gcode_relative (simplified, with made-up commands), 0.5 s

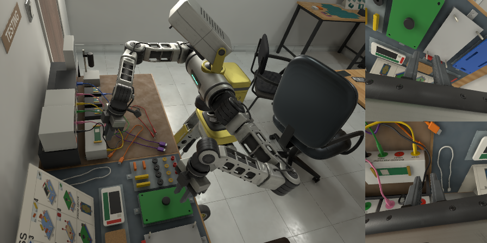R 496 104 143, 30 6 -95, -19 98 1, 18. L 296 441 182, 25 6 -97, -26 97 -1, 26. Base. Camera 522 797 902, -32 -65 -69, -94 30 15

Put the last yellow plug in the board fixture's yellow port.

T1 G91 G1 X14.2 Y73.8 Z-36.8 A1.7 B-6.8 C15.4 S18.4
T2 G91 G1 X-2.2 Y5.2 Z0.7
